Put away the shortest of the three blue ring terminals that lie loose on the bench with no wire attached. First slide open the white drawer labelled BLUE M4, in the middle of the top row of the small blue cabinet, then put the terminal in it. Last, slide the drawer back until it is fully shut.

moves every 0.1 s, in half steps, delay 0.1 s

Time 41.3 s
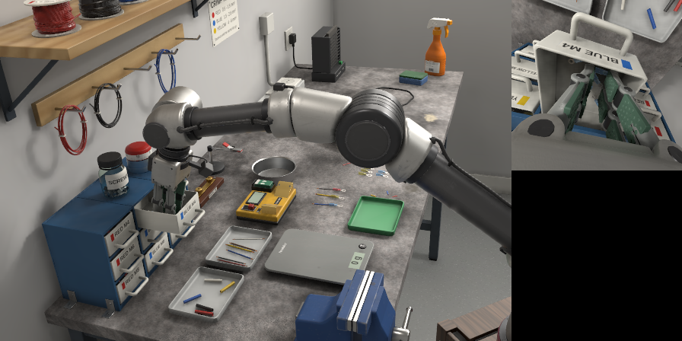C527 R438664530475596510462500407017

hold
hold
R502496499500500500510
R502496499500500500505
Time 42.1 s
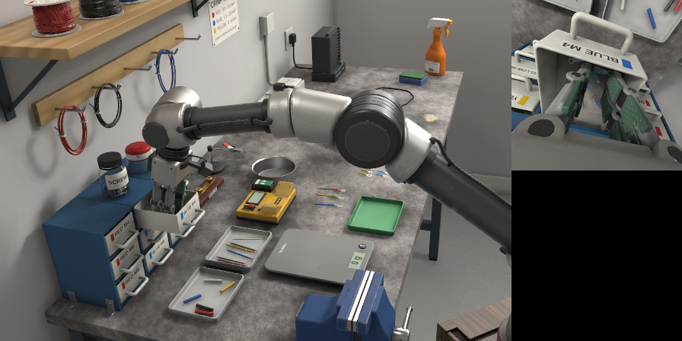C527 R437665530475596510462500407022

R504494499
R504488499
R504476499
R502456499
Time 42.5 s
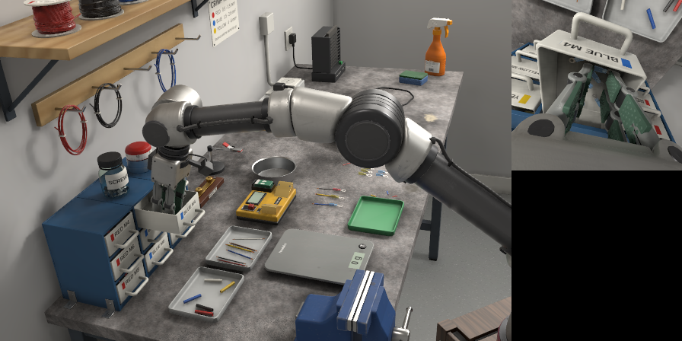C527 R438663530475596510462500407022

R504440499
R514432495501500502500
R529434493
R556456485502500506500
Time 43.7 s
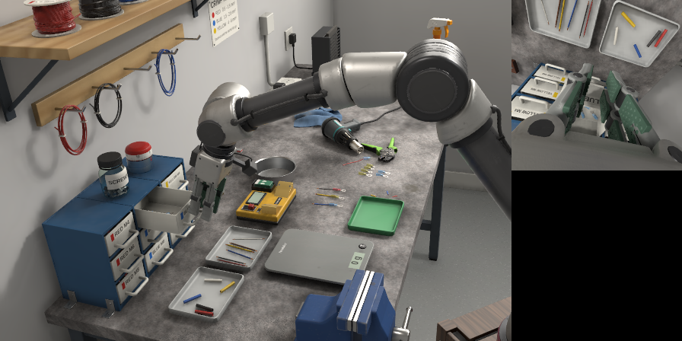C527 R459662525469594513462500407022

hold
hold
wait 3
R503494500
hold
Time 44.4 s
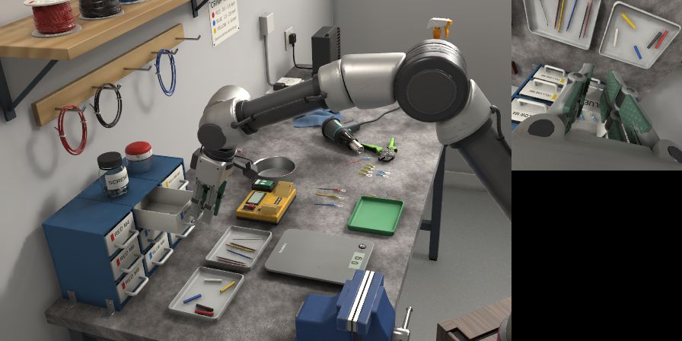C527 R459662525469594513462500407022

hold
R502496499
hold
R497496500
R488496505
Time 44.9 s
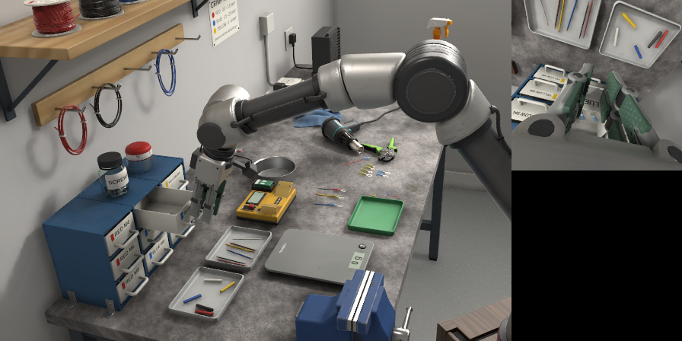C527 R458662525469594513462500407022

R471496512
R453496520
R442496525
R436496527
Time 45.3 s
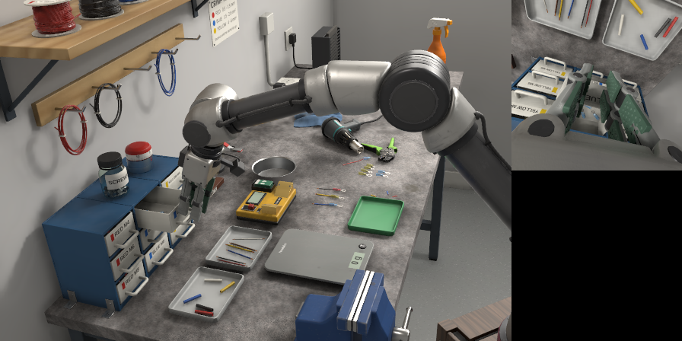C527 R449662529469594513462500407022

R436496527
R442496525
R453496520500500503500
R468496512
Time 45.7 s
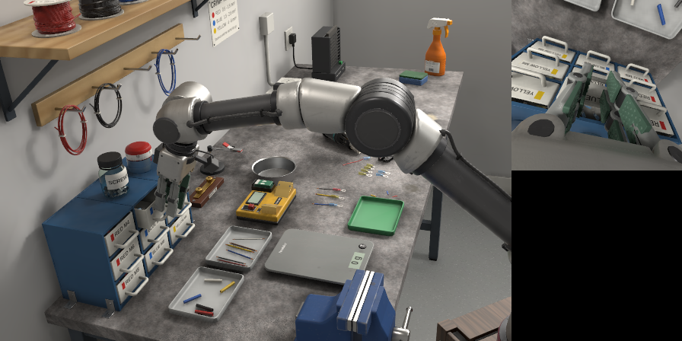C527 R437662534469594513462500408022

R478496509
R483496507
R488496505
hold
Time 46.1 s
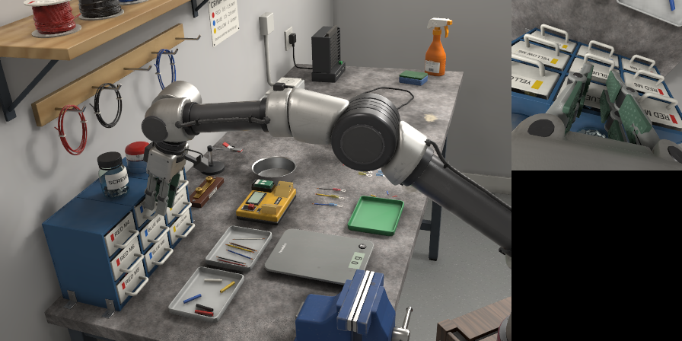C527 R433662536469594513462500408022

hold
R502494499
R512488495
R529478488
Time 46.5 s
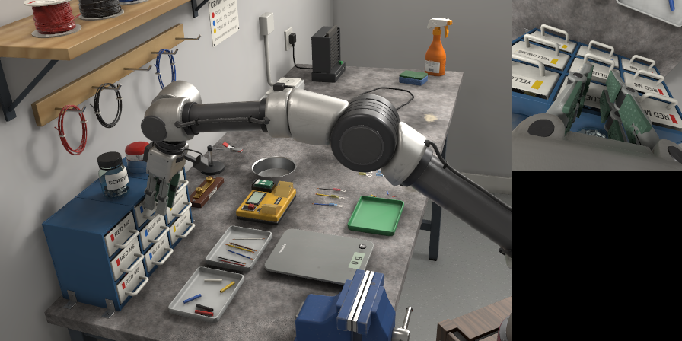C527 R434661535469594513462500407022

R547466480501500502540
R560454474500500500540
R566448472500500500540
R561452476500500500540
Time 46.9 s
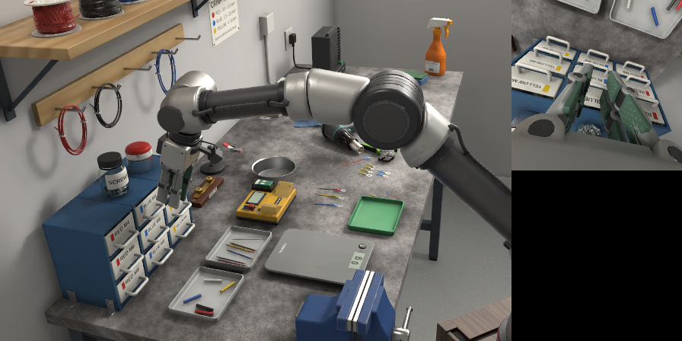C527 R445653531468594513462500407036

R551460479500500500540
R535470485499500498540
R523480490499500498540
R512490495500500500540
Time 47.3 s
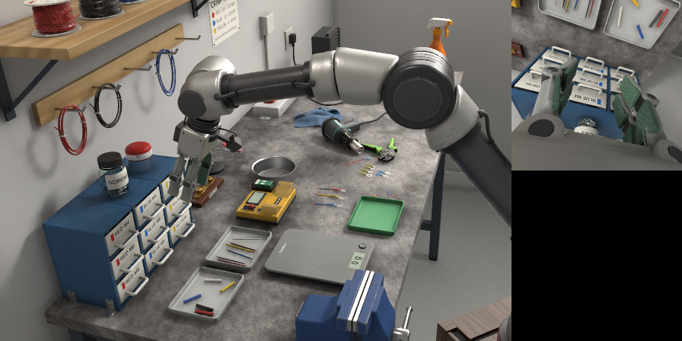C527 R452647527468594513462500407068

R506494498500500500540
R503496500500500500522
R503496500
hold
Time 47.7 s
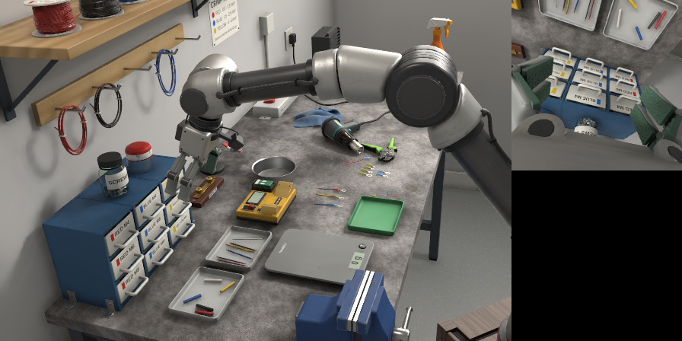C527 R453647527468594513462500407112

hold
hold
hold
hold
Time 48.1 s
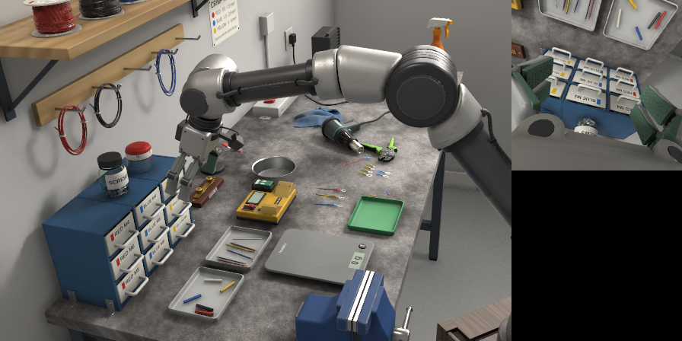C527 R453647527468594513462500407112

hold
hold
hold
hold
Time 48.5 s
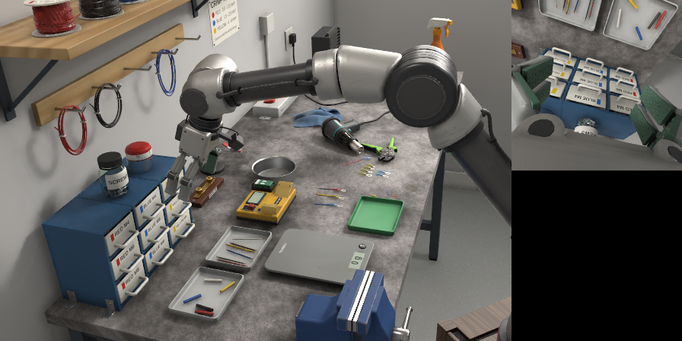C527 R453647527468594513462500407112

done
